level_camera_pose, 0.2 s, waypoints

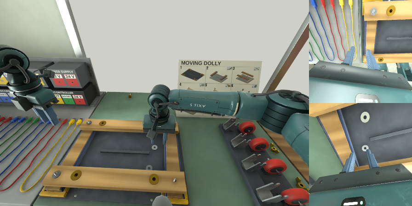R 17 425 320, 1 100 -1, -100 1 5, 34. L -361 311 321, 0 100 0, 95 1 -30, 34. Base. Camera 476, 0 60 80, 100 0 0
R504606330501600499400501505034 L410578330500600500595501470034 B500500500

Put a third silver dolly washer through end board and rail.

R500612330500600500400500505034 L410578330500600499595500469034
